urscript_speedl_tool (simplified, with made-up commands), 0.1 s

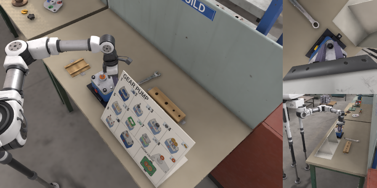R -96 894 690, 12 98 -15, 7 -16 -98, 26. Base. Camera 998, 3 82 57, 100 -3 0

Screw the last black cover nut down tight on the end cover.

speedl(in_tool([0.000, -0.003, 0.004, 0.16, -0.07, -2.02]), a=5)
rq_move(194)
set_base([0.000, 0.000, 0.00])
